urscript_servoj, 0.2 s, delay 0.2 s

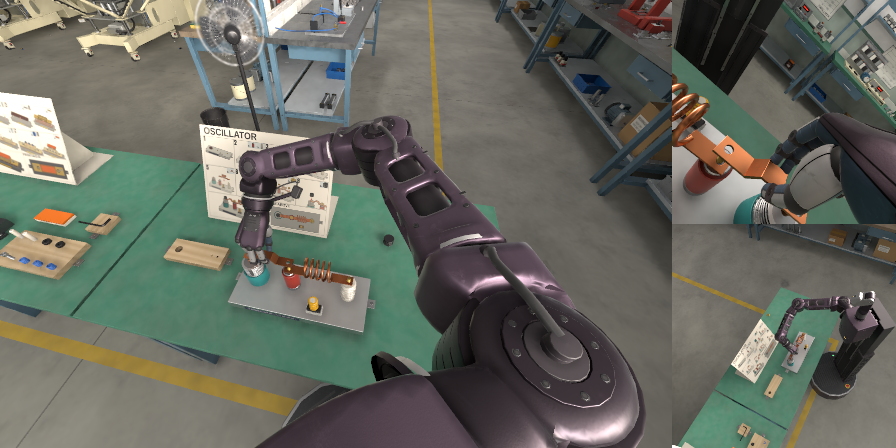R joints 85 28 -108 74 132 -73 -103, 462 -64 1007, -2 2 -100, -72 70 3, 18, tips 14 22 105, 21 53 106, 5 53 106, -8 36 48, -18 35 43. Torso joints 801. Base. Head -32 52. Camera 115 -42 1515, 52 -33 -79, -53 -85 0
servoj([1.4774, 0.4823, -1.8871, 1.2839, 2.3022, -1.2827, -1.7984])
rq_move(199)
set_thumb([0.014, 0.022, 0.105])
set_index([0.021, 0.053, 0.106])
set_middle([0.005, 0.053, 0.106])
set_ring([-0.008, 0.036, 0.048])
set_little([-0.018, 0.035, 0.043])
set_torso([0.801])
set_base([0.000, 0.000, 0.0000])
set_head([-0.5599, 0.9072])

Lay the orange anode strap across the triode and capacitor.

servoj([1.4422, 0.4777, -1.8673, 1.2515, 2.3122, -1.2934, -1.8532])
rq_move(245)
set_thumb([0.015, 0.032, 0.102])
set_index([0.019, 0.047, 0.105])
set_middle([0.005, 0.048, 0.104])
set_base([0.000, 0.000, 0.0001])
